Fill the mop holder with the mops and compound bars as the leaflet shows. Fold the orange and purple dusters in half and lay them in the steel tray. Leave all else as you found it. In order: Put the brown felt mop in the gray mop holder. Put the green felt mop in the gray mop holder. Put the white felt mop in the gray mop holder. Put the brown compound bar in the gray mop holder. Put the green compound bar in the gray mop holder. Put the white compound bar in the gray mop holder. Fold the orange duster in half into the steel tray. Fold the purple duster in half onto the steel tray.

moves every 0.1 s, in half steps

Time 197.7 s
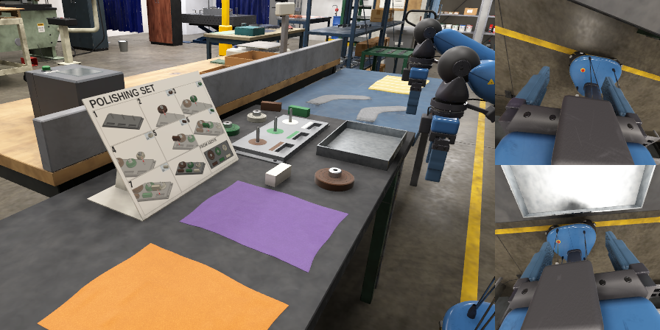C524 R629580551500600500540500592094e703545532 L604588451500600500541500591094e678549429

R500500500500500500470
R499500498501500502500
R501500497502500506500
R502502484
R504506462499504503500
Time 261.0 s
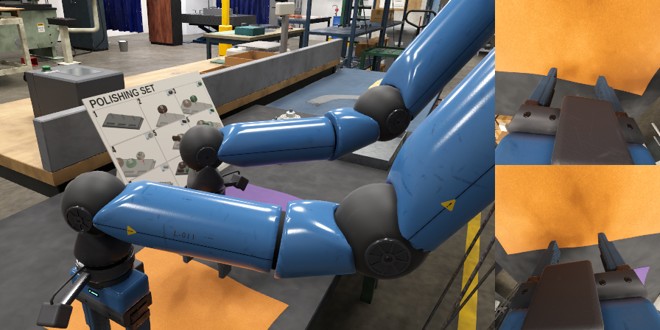C524 R481615397500600500414500550070e558545418 L455615352501600500586499450070e534553339

R501534497 L503532498
R502520499 L503520501
R500510500 L501512502
R501506502 L500506500
R500504500 L500504500
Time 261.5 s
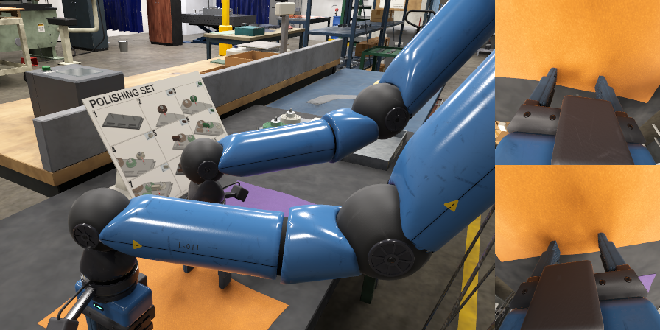C524 R481619397500600500414500550070e557544418 L456619352500600500587500450070e534554339

R500506500500500500490 L500506500500500500490
R500506500500500500490 L500506500500500500490
R500504500500500500490 L500504500502500499490
L500504500502500499490
R498504501500500500490 L497504499500500500490
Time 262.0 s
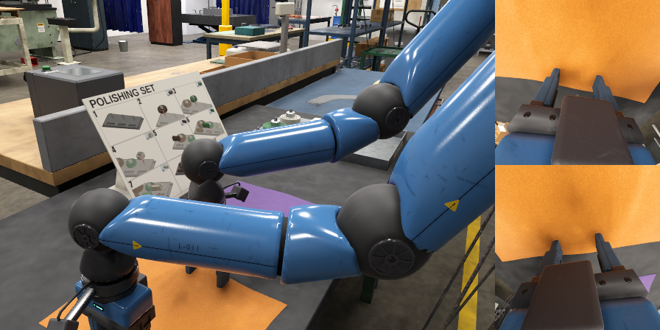C524 R481619397500600500414500550061e557544418 L456619352500600500587500450061e534554339

R498504501500500500490 L498504501500500500490
R500504500500500500490 L500504500500500500490
R500504500500500500490 L500504500500500500490
R500504500500500500490 L500504500500500500490
R501504502500500500490 L500504500500500500490
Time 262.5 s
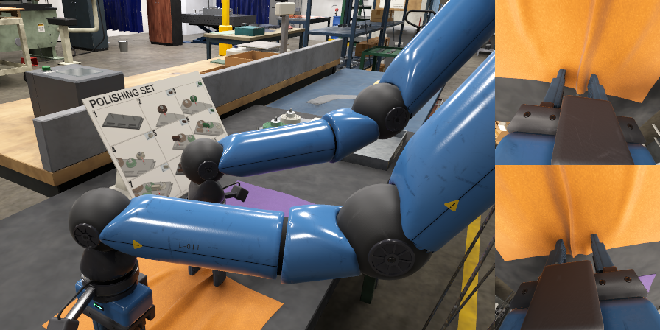C524 R481619397500600500414500550042e557544418 L456619352500600500587500450037e534554339

R501504502500500500490 L500504500502500499490
R498504501500500500490 L500504500502500499490
R498504501500500500490 L500504500500500500490
R498504501500500500490 L498504501500500500490
R501504502500500500490 L498504501500500500490
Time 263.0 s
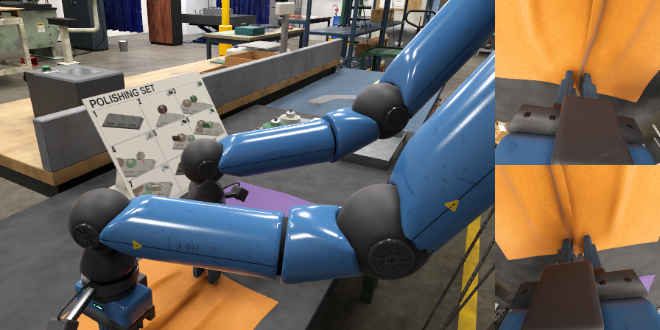C524 R481619397500600500414500550019e556544418 L456619352500600500587500450015e534554339

R501504502500500500490 L500504500500500500491
R500504500500500500491 L500504500500500500493
R500504500500500500493 L502504499500500500495
R501504502500500500495
R501504502
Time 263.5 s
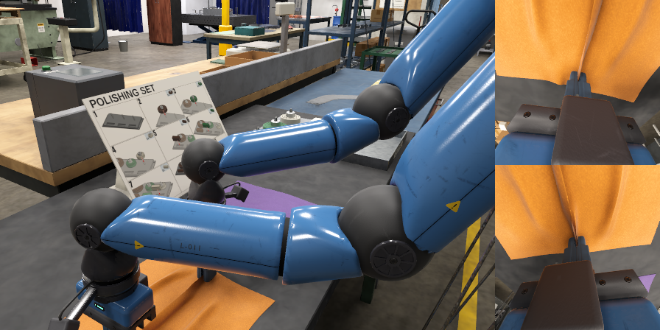C524 R481619397499600500414500550004e557544418 L456619352499600500587501450003e535554339

hold
hold
R501488502 L497488499501500497500
R501468502501498497490 L497470499
R500444500 L500444500
R500426500 L502424499
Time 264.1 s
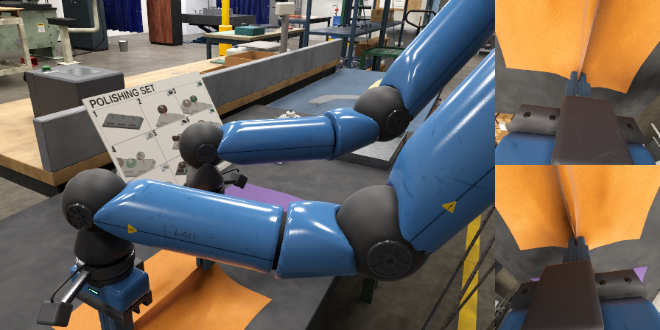C524 R481610397500600500413500550004e558545418 L455611352500600500587500450003e534554339

R503416501 L502414499
R503414501 L500414500
R501426502 L500426500
R500442500 L500440500500498500500
R500454500 L497452499502498506500
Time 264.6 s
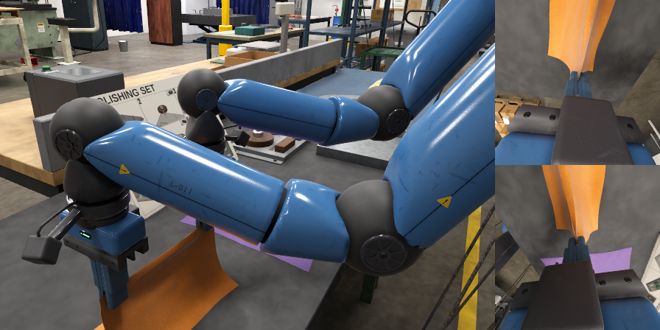C524 R481591397500600500413500550004e557545418 L455590352499600501587501451003e532552339

R500458500500498500500 L499456498503500515500
R499452506499494503500 L507452500502496522500
R498448511499490506500 L513448501505490526500
R494454520499482510500 L522454505507482522500
R488464526499474513500 L530464507509474518500
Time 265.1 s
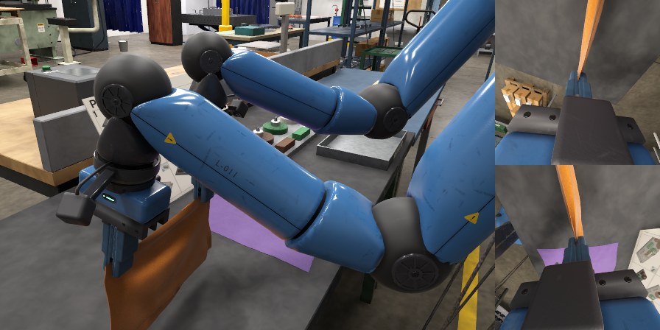C524 R480578400494600499408495539004e557544419 L459578353479598504589521461003e540557338

R483474530500470512500 L535474511511470514500
R482482531502468506500 L536482512511470510500
R481488529504466502500 L539490513512468507500
R480490527504466500500 L541494516514468503500
R480494525505466497500 L542494518516468502500
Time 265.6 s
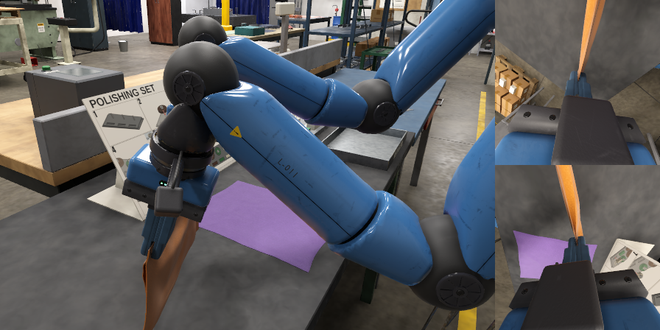C524 R475574408492600498401492509004e554543422 L470574357470595508595531492003e552561337

R482496524507466496500 L542496521516468502500
R482498521506466494500 L541500523514468500500
R480498517505466492500 L541500523513468499500
R482500516502470492500 L538500523512472497500
R485500514502474492500 L532502520512476497500
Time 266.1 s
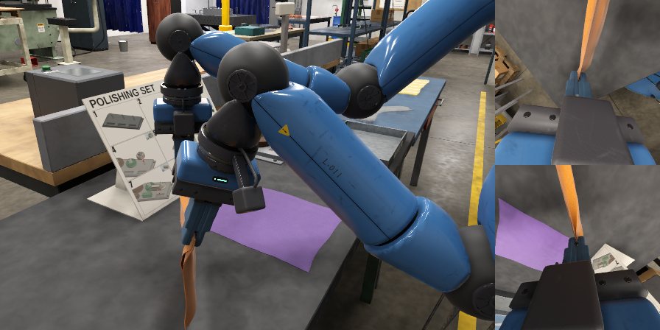C524 R470574413499600500402499478004e547537424 L481574363467594511593530524003e562564337

R489500509502480496500 L522502516509482496500
R493500504502486499500 L516500511506488498500
R497500502
L503500501
hold
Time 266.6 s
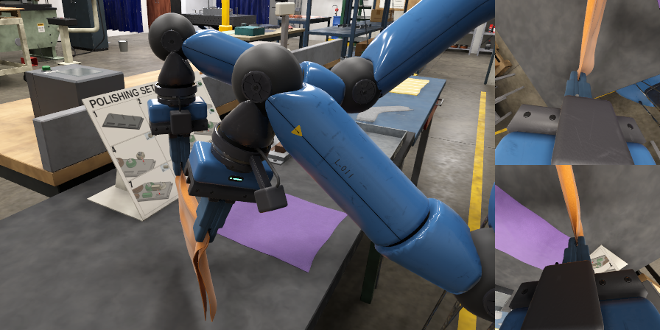C524 R469574414501600501405501469004e545534424 L484574365467594512591528532003e565564336

hold
hold
B501496495
B501487486
B502478476
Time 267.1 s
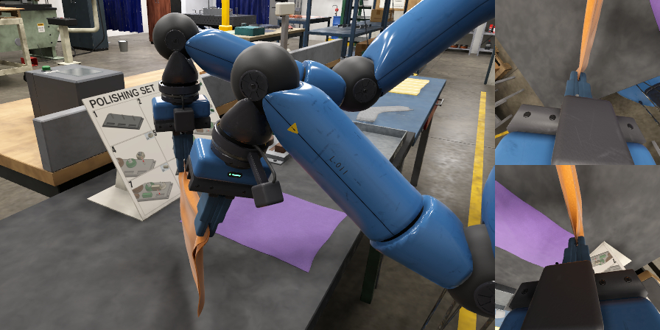C524 R470574420501600501404501472004e547534428 L484574371468594514592527529003e565564340

R502500511498500501500 B503469465
B504460455
B504452447
R504500507 B504447440
B504442434
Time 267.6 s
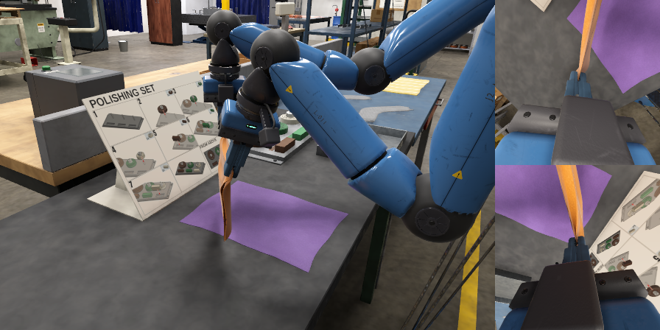C524 R489574473501600500400501492004e564534461 L493574422471594519596527510003e566564371

B503437429
B503434426
B504433423
B504433423
B504433425
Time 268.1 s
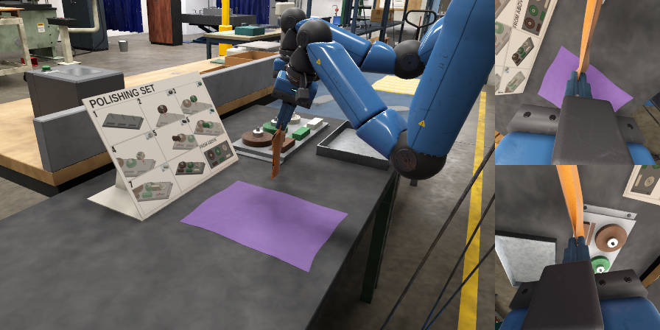C524 R535574540501600500402501520004e602535507 L523574490478594527595528483003e578564419

B504436428
B504441432
B503446438
B503452446
B503459454
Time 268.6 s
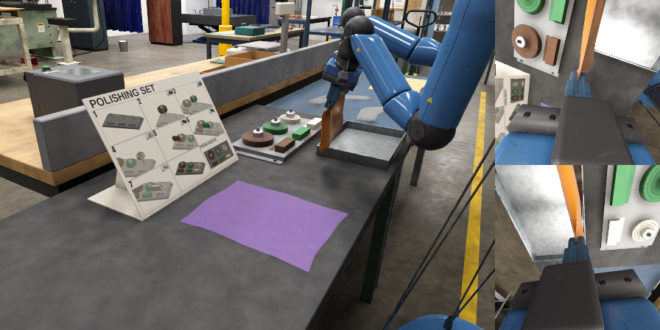C524 R586574583500600500410500543004e645535536 L563574537484594531588528461003e600564457

B503468463
B503477473
B502486484
B501495494
hold
